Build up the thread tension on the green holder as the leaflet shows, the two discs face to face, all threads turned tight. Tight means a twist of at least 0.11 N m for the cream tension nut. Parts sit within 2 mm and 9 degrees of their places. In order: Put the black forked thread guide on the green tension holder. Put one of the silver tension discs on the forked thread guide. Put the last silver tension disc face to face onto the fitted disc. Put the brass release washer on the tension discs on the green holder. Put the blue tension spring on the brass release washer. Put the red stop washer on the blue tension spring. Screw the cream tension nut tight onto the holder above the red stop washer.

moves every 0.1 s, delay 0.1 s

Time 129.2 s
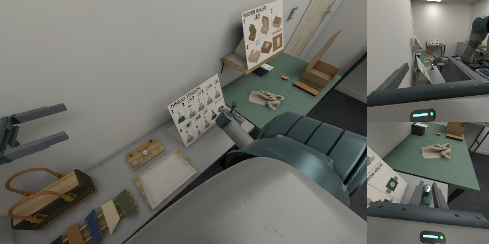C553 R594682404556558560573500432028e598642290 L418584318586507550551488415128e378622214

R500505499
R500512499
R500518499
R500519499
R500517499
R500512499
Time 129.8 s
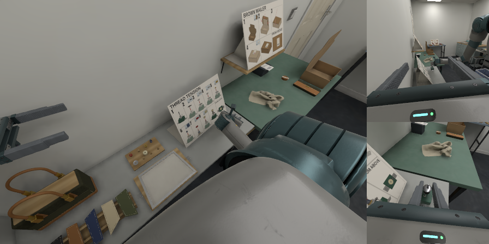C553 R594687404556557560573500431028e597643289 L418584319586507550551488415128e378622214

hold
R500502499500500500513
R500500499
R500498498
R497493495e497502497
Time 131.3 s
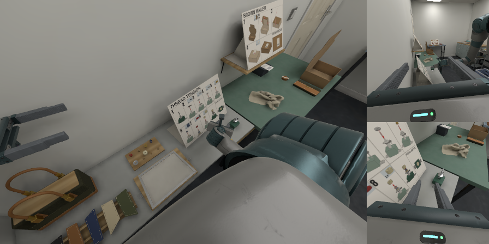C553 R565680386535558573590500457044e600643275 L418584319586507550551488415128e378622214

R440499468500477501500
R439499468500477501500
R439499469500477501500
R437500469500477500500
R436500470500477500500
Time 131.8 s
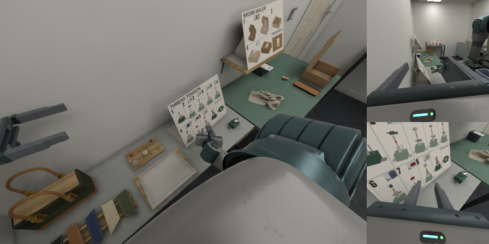C553 R538680372508558581600500490044e603641270 L418584319586507550551488415128e378622214

R435501471500478500500e493504506
R435501472500478501500e489506508
R434501473500479501500
R435501474499480501500
R434501476499481500500
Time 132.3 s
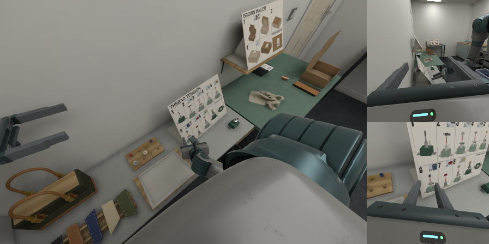C553 R509681359481558579597500523044e600643272 L418584319586507550551488415128e378622214

R434502476499482500500
R434503476500482500500
R434502476500482501500e471511517
R435502476500481501500e469511519
R434501476499481501500e467510521
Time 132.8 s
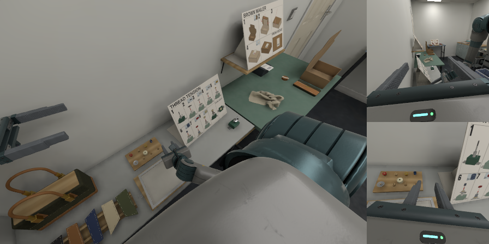C553 R480682349461558571587499549044e588648279 L418584319586507550551488415128e378622214

R435502476499481500500
R435502476499482500500
R439509477500484500500
R444515479500486500500
R455521483499490501500e469505506
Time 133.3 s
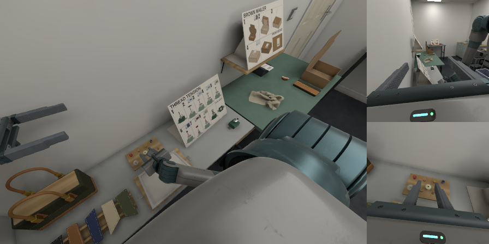C553 R451683339443559558571499570044e573652288 L418584318586507550551488415128e379622214

R468524488499494501500e475504500
R480522492
R489517495
R495509497
hold
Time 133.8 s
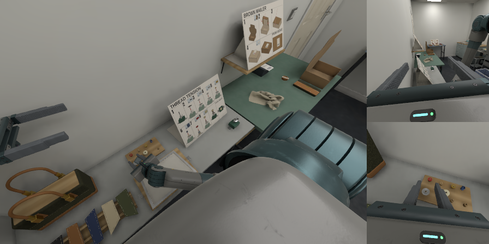C553 R436692333438558552564500577044e563654288 L418584318586507550551488415128e379622214

hold
hold
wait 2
R502499501
hold
hold
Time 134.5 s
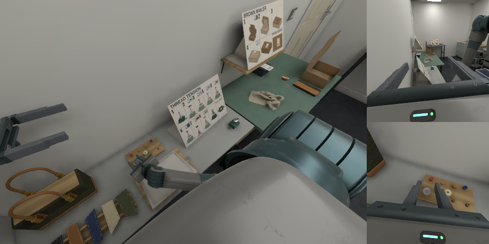C553 R436694333438558552564500577044e562654288 L418584318586507550551488415128e379622214

hold
R501505499
R501511499
R501515499
R501514500
R501508500
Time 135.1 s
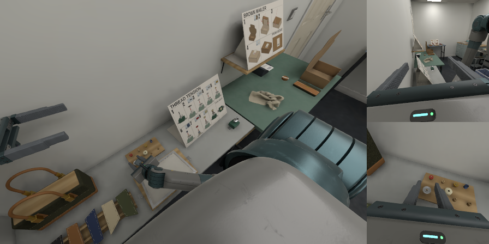C553 R436697333438558552564500577044e562654287 L418584318586507550551488415128e379622214

hold
hold
hold
R501499499500500500460
R501499499500500500460
R501499499500500500468
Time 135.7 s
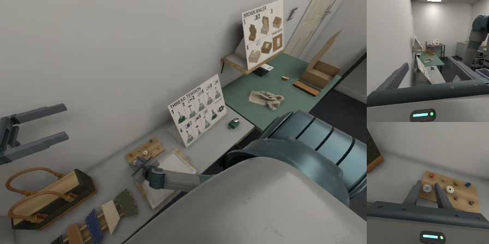C553 R436699333438558552564500577032e562654287 L418584318586507550551488415128e379622214

R501499500
R501497500
R501493500
R501487500
R501482500
R501481500
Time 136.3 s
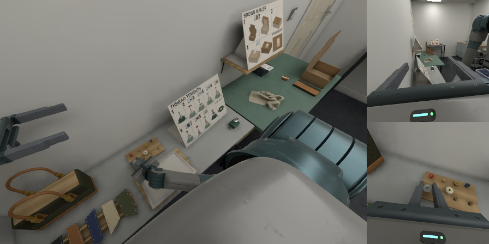C553 R436697333438558552564500577028e562654287 L418584318586507550551488415128e379622214

R501483500
R501489500
R501494500
hold
hold
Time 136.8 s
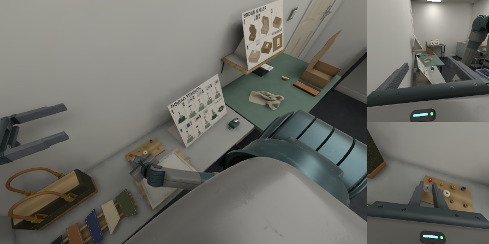C553 R436691333438559552564500577028e563654289 L418584318586507550551488415128e379622214

hold
R509497502500502500500
R519496506500505500500e509500490
R535493511500511500500
R548491516500515500500
R559488520501519500500
